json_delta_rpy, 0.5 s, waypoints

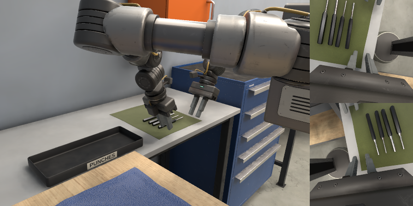R 454 -55 891, 5 50 -86, 100 -10 0, 24. L 470 111 891, -4 -41 -91, -100 10 0, 24. Base. Camera -32 780 1267, 60 -72 -33, -76 -65 3

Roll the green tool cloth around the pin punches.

{"right": {"position": {"x": 0.1, "y": 3.2, "z": -26.4}, "rotation": {"roll": 0.0, "pitch": 0.0, "yaw": -0.2}}, "left": {"position": {"x": 1.0, "y": 4.1, "z": -26.2}, "rotation": {"roll": -0.1, "pitch": 0.0, "yaw": -0.2}}}
